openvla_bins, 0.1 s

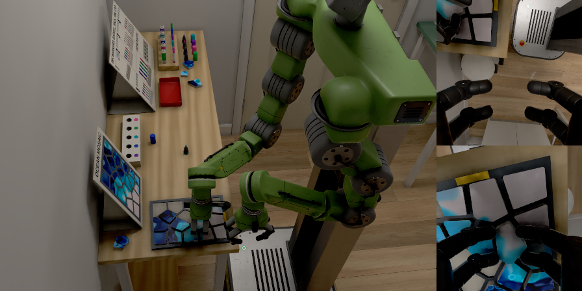R -58 260 1473, -4 66 75, -5 75 -66, 21, tips 18 -22 131, 18 15 131, -18 21 130, -18 -21 130. L 87 271 1334, -4 66 75, 98 -13 17, 40, tips 19 28 131, 18 -28 130, -18 -28 131, -18 28 130. Base. Camera 1302, 4 -66 -75

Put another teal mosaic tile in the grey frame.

128 129 129 128 128 128 12 128 127 129 128 128 128 128 129 129 128 128 128 128 128 128 128 128 128 81 128 128 128 128 128 128 128 128 128 128 128 128 128 128 128
